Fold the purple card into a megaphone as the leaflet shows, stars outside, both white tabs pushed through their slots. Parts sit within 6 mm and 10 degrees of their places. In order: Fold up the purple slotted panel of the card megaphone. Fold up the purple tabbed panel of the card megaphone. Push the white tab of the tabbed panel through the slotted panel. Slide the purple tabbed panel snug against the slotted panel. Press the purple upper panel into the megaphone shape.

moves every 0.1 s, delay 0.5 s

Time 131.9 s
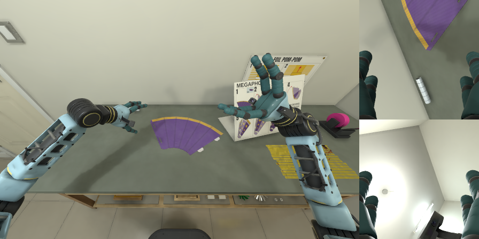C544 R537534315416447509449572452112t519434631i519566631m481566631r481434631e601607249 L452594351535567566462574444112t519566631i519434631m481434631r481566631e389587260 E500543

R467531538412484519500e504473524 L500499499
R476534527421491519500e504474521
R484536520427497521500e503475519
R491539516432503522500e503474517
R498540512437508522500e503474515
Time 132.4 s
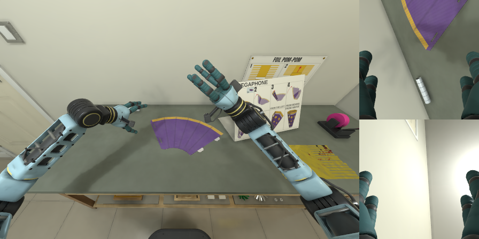C544 R512534332423443530506447415112t519434631i519566631m481566631r481434631e602598265 L452594351535567565462574444112t519566631i519434631m481434631r481566631e389587260 E500543

R504540508443513522500e502475514
R509539505449517521500e502477513
R514538502456520521500e501478511
R518534500462522519500e502481509
R521531498467522518500e502481507
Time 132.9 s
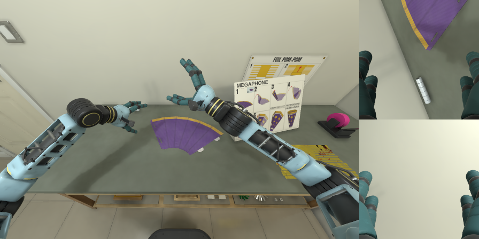C544 R501549346428480567540410516112t519434631i519566631m481566631r481434631e603587274 L452594351535567565462574444112t519566631i519434631m481434631r481566631e389587260 E500543

R521526497472522516500e501483507
R521522497477521514500e500485506
R520518496482520511500e498488506
R517515496487517509500e500491504
R514511496490514507500e499492504
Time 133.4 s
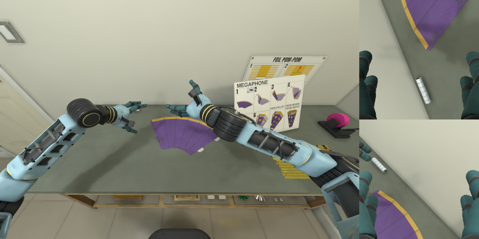C544 R505567349448515584573457553112t519434631i519566631m481566631r481434631e604578279 L452594351535567565462574444112t519566631i519434631m481434631r481566631e389587260 E500543

R511507497493510505500e498494503
R507504498496506503500e498496502
hold
hold
hold
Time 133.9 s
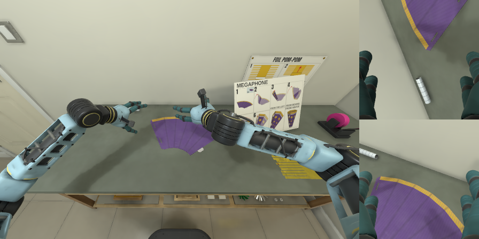C544 R514577348467534588591488539112t519434631i519566631m481566631r481434631e604572281 L452594351535567565462574444112t519566631i519434631m481434631r481566631e389587260 E500543

hold
hold
R501499498
hold
R501499498
hold
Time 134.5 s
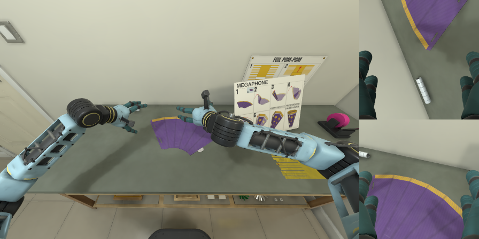C544 R517580348475539588596497529112t519434631i519566631m481566631r481434631e604571281 L452594351535567565462574444112t519566631i519434631m481434631r481566631e389587260 E500543

hold
R499508504t500508500i500492500m500492500r500508500e496509500 L503505501t500492500i500508500m500508500r500492500
R497518509t500512500i500488500m500488500r500512500e493518499 L505510503t500488500i500512500m500512500r500488500
R496528515t500511500i500489500m500489500r500511500e490526498 L508516505t500489500i500512500m500512500r500489500
R494533518500500500500t500511500i500489500m500489500r500511500e488530497 L509518506t500489500i500511500m500511500r500489500
R495535520t500511500i500489500m500489500r500511500 L510519506t500489500i500511500m500511500r500489500
R494534520t500504500i500498500m500498500r500502500e486527497 L511517506t500496500i500502500m500502500r500498500
R494532519t500508500i500487500m500487500r500513500e485525497 L511514506t500492500i500514500m500514500r500487500
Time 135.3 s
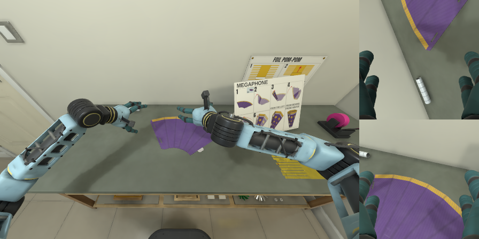C544 R517581348475539588596497529107t519439632i519562631m481562631r481438632e604571281 L452595352535567565462574444107t519561631i519438631m481438631r481562631e389587260 E500543

R494528519t500503500i500497500m500496500r500503500 L511510506t500497500i500504500m500504500r500496500
R495522518i500497499r500503499 L510505506i500503499m500503499
R495517517t500508499i500489499m500489499r500511499 L509501505t500491499i500511499m500511499r500489499
R496515515t500519498i500472496m500473496r500528496 L509499505t500500499i500500499m500500499r500500499
R495513515t500498500i500501500m500501500r500499500 L508499505t500502500i500498500m500498500
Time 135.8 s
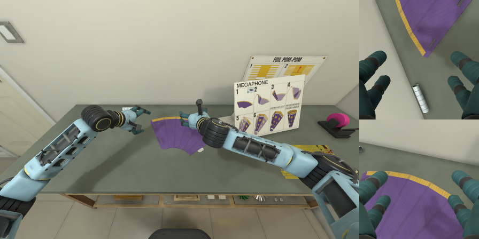C544 R515595357475539588596497529079t519454631i519548632m481549632r481452632e600582280 L456603355535567565462574444078t519547631i519452632m481452632r481548632e392591261 E500543

R496513515m500510500 L508500505r500505500
R496513514 L508503504
R497517512e487514498 L507508503
R497520509 L505513503
R498524505 L503518502
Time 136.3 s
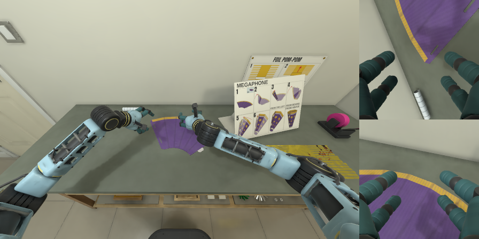C544 R512604364475539588596497529043t519469630i519528630m481528630r481472630e594588280 L460605357535567565462574444063t519540631i519461631m481461631r481539631e396593264 E500543

R499523502r500499500 L502521500
R501517500e494511494 L501516499
hold
R501502499500501500500
hold
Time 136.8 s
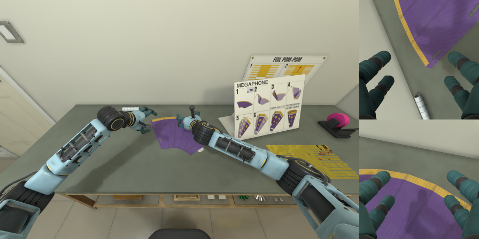C544 R511611370475539588596497529069t519457631i519542631m481543631r481458631e589592280 L463608359535567565462574444069t519543631i519457631m481457631r481543631e398595266 E500543

R500499499
hold
R500501499 L501502499
R501505499 L503506500
R501510499 L505511501
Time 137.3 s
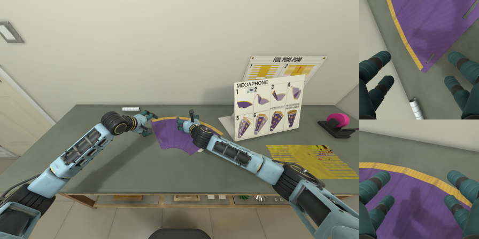C544 R511617371475539589596497528069t519457631i519542631m481543631r481457631e587597278 L463613360535567565462574444069t519543631i519457631m481457631r481543631e399597265 E500543

R502514499 L505513501
R501516498e496511492 L505513501501501500500
R501516498e495513491 L503512500
R501515499e494512492 L502510499
R500513499 L501507499500500500500
R500510499 L500504499
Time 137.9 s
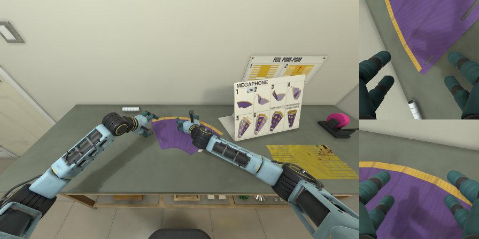C544 R511618371476539589596497528069t519457631i519542631m481543631r481457631e587597278 L464615360535567565462574444069t519543631i519457631m481457631r481543631e400597265 E500543

R501509499500500500500 L500502500
Rr500498500
hold
Rr500497500
hold
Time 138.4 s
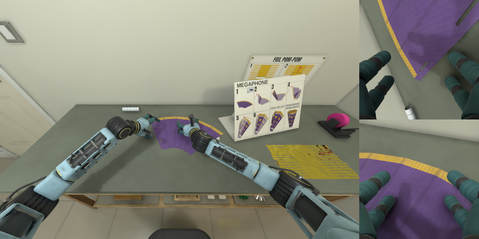C544 R511624371475539589596497528069t519457631i519542631m481543631r481458631e585601275 L465620360536567566462574445069t519543631i519457631m481457631r481543631e401599264 E500543

Rr500497500
L504500502t500501500
Rr500496501 L507500503
L510500504
L510500504t500502500
L508500503
Rr500495500 L507500502
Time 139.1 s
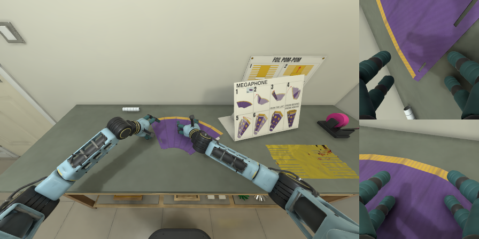C544 R511625371474538589596500528069t519457631i519542631m481543631r481458631e585602275 L465620361536567565462574445069t519542631i519457631m481457631r481543631e401599265 E500543

Rr500494500 L506498502t501499500
L506495502
Rr500493500 L506492501t502497500
L507490501t502495500
Rr500492500 L507489501t502493501
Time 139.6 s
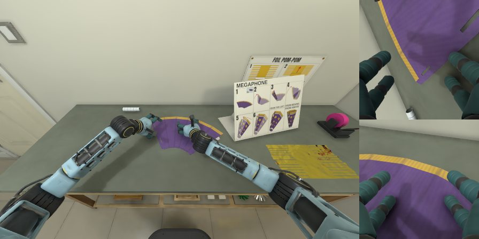C544 R511624371474538589596499528069t519457631i519542631m481543631r481459631e585602275 L468620362535567565461574445071t518545631i519457631m481457631r481543631e403600267 E500543

L507490501t502491501
L508490501t502490501
Rr500491500 L509489501t502488501
L510488501t502487501
Rr500490500 L510488502t502487501
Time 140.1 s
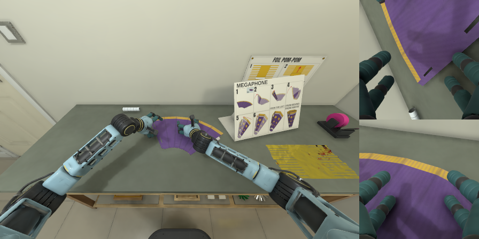C544 R511624371474538589596500528069t519457631i519542631m481543631r481459631e585602275 L469618363535568565461573445075t518549630i519457631m481457631r481543631e404599269 E500543

Rr500489500 L508492502t502488500
Rr500489499 L505496502t502489500
Rr500489499 L498499500t501492500
Rr500489499 L491501498
R499508499r500489499 L485511496t500498501
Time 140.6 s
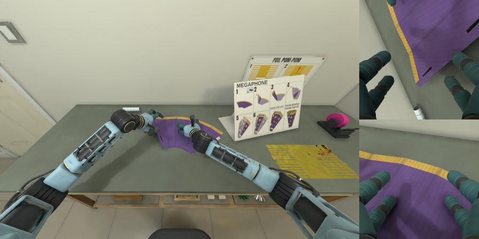C544 R511624372474538589596499528069t519457631i519542631m481543631r481459631e586602275 L470613363535568565460573445073t518547631i519457631m481457631r481543631e405598271 E500543

L483520495t499506500
L488519497t499508500
L494512499
Lt499503500
Rr500489500
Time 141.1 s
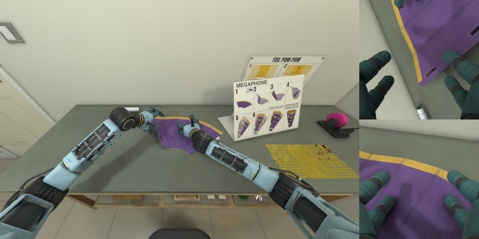C544 R511624371474538589596499528069t519457631i519542631m481543631r481457631e585602275 L470611362535567565461574445062t520535631i519457631m481457631r481543631e404597271 E500543

L499500500
hold
hold
Rr500488500
L499501501
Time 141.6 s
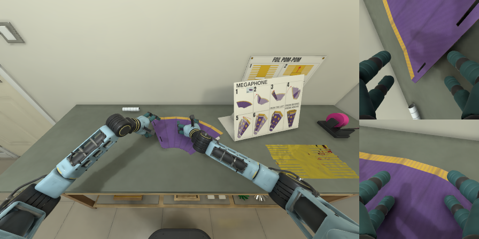C544 R511624371474538589596499528069t519457631i519542631m481543631r481458631e585602275 L466616361536567566462574445069t519542631i519457631m481457631r481543631e401598266 E500543

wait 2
Rr500487499
hold
L500500500
hold
L503500501
Rr500486499 L508501503
L510501505
Rr500486498 L510502505
L508496503
L510485502501500500500
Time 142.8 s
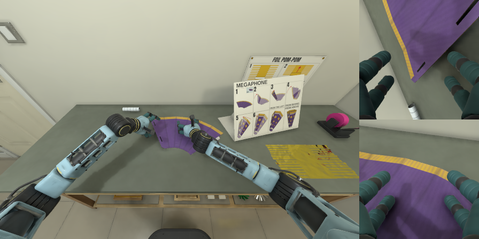C544 R511624371474538589596500528069t519457631i519542631m481543631r481458631e585602275 L465616361535567566462574445069t518543631i519457631m481457631r481543631e401598266 E500543

L514476501502500500500
Rr500485499 L518474501504501500500t501496500
Rr500484499 L520477501505502500500
L522482501505502500500t502497500
L521486501505502501500
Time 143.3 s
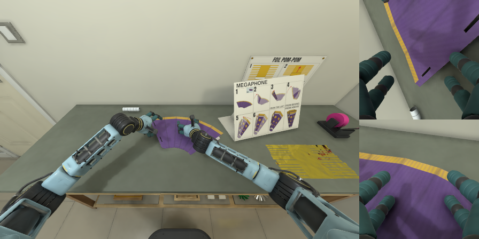C544 R511624371474538589596499528069t519457631i519542631m481543631r481458631e585602275 L468616362535567565462574445072t518545631i519457631m481457631r481543631e404599269 E500543

L520491502505501501500
L516494502505501501500
L511497502
L499499498504501501500t500500501
L484500493506502501500
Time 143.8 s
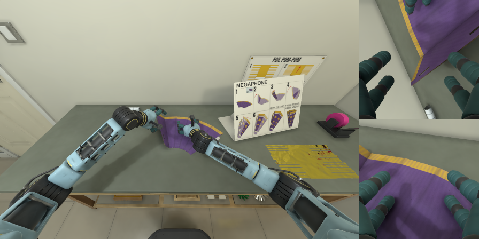C544 R511624371474538589596499528069t519457631i519542631m481543631r481457631e585602275 L475607363536564568460576449069t518543631i519457631m481457631r481543631e407598273 E500543

L469507489508503502500
L461518487510504503500t499500500
L467530490510504504500
L483536495511503504500t499501500
L503532502510503504500
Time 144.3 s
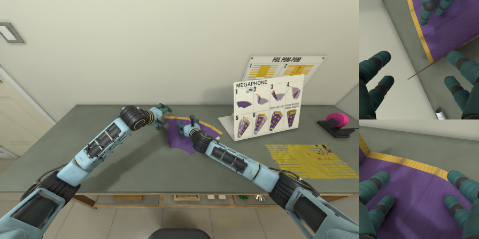C544 R511624371474538589596499528069t519457631i519542631m481543631r481457631e585602275 L481604363536561571457578455068t520542631i519457631m481457631r481543631e410598275 E500543

L519521506510503505500
L526505508509502504500t500500499
L527490506
Rr500486498 L524478504
L521472502
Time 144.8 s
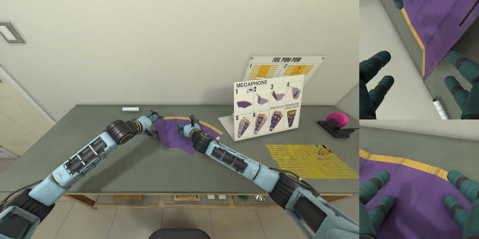C544 R511624371474538589596499528069t519457631i519542631m481543631r481457631e585602275 L469611359537552577452582468069t518542632i519457631m481457631r481543631e399599262 E500543

L521471500
L522473499
L524477498
L525482498t501499501
L521488499
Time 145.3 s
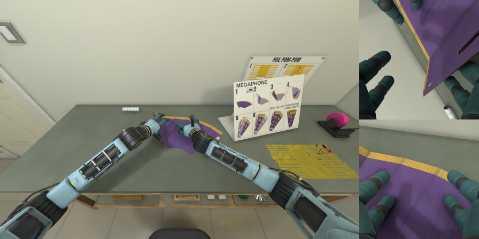C544 R511624371474538589596500528069t519457631i519542631m481543631r481457631e585602275 L477614362537545581447582478070t518543631i519457631m481457631r481543631e406604264 E500543

Rr500486499 L513494500
L499501500t500498500
L482508500
R498506498r500487499 L467515499
R499504498 L458522498t500499500
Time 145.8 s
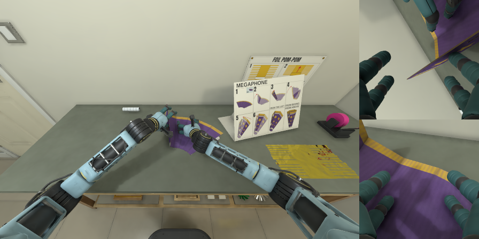C544 R511624371475538589596499528069t519457631i519542631m481543631r481457631e585602275 L488602361536545581447582478070t518544631i519457631m481457631r481543631e413604271 E500543

R500498497 L458510495500501500500t500489500i500512500m500512500r500488500e464488480
R503489494500499496500 L463484492500501501500t499500500
R509479488500496490500r500491499 L479458495499504503500t500500499i500506500m500506500r500493500
R517470479500490480500r500502500 L502447502498509506500t500490498i500512498m500512498r500488498
R524470472499486470500r500510501e538463506 L527455512496515510500t500495500i500503500m500503500r500497500
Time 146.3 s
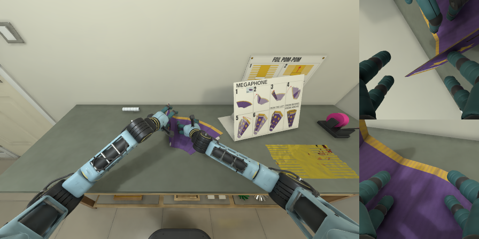C544 R511624371474538589596499528069t519457631i519542631m481543631r481456631e585602275 L486603361537545581447582478069t519542631i519457631m481457631r481543631e411604270 E500543

R527474469499482464500r500511501e539458505 L547475522495520513500t500495500
R528480469499482462500e535458503 L559495529494524515500t500498501
R528485470498481462500 L565509534493526516500
R529490472498482462500r500502500 L562521535493526517500
R531494473498481461500 L555533533494525516500
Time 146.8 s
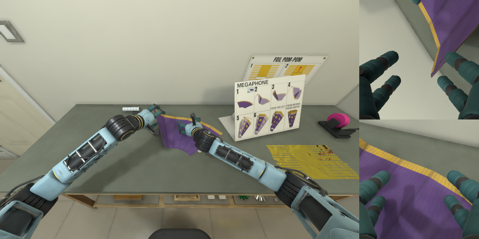C544 R514619367475541588594490532069t519457631i519542631m481543631r481446630e591599275 L475596359539547579444580480052t519537631i519468631m481468631r481532631e400596267 E500543

R532497474498481460500 L541540526496520513500
R533498474498480459500 L525539516498514508500
R531499475498482461500 L510535508499507504500
R527501478498484465500 L501534503500504502500
R521506482498488473500e508487495 L496531502
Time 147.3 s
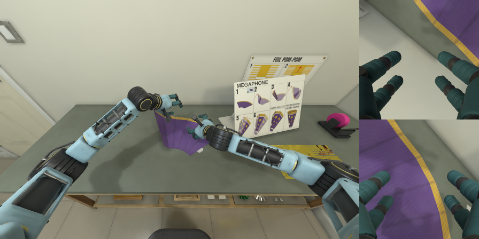C544 R525611354479555581565446553069t519457631i519542631m481543631r481456631e605583275 L498594371550563559424565495044t518530631i519470631m481470631r481530631e419585288 E500543

R515512487498491481500 L494525502500501501500
R509514491499495488500 L494516501
L496508500
R501504497500499497500
hold
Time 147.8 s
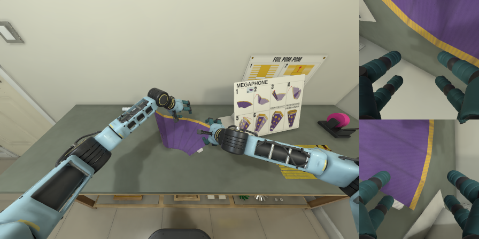C544 R538611344491565576511425565069t519457631i519542631m481543631r481457631e613573271 L508610379553572545417555509044t518530631i519470631m481470631r481530631e433583294 E500543

hold
hold
hold
hold
L499498498
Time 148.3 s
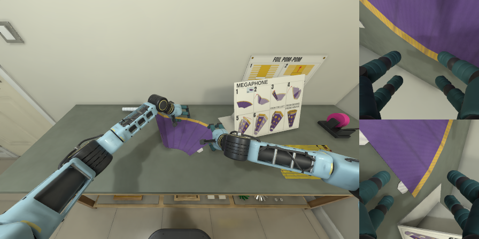C544 R543615340497567574491426566069t519457631i519542631m481543631r481457631e614572269 L507617379553572545417554510044t518530631i519470631m481470631r481530631e434585293 E500543

hold
hold
L500499498
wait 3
R496502500 L496502499
R494505501 L494505500500499500500
R492508502500499500500 L491508500
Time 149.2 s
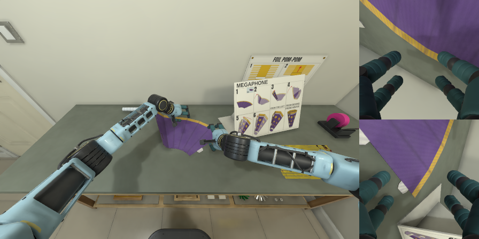C544 R543615340497567574491426566069t519457631i519542631m481543631r481457631e614572269 L507616379552572545417554510044t518530631i519470631m481470631r481530631e433585293 E500543

R492510502 L492510500500498500500
R495510501 L493511499
R497509500 L496512499
R499507499 L498511499
R499505499 L499511499
Lt500501500
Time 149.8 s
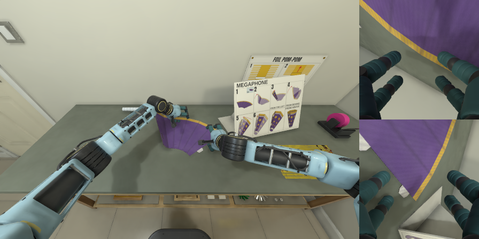C544 R541616341497567574491426566069t519457631i519542631m481543631r481457631e613573271 L505618379552573545417554509044t518530631i519470631m481470631r481530631e433585292 E500543

L500507499
Lt501505501
L501505499500500500500t501506501
Lt501507501
Lt501508502
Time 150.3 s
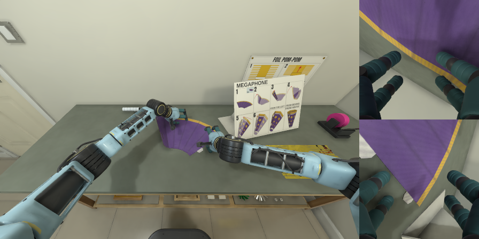C544 R540620342497567574490426566069t519457631i519542631m481543631r481457631e612575271 L504622380551572546416554508041t518528631i519470631m481470631r481530631e432587291 E500543

R499500502 L501505499t502509502
R497500505 L501507499
R495501508 L501508499t502510502
R494501509 Lt502511502
R494500507
R495501506t500499500 Lt502512502
R496500506t501500500 Lt502513501
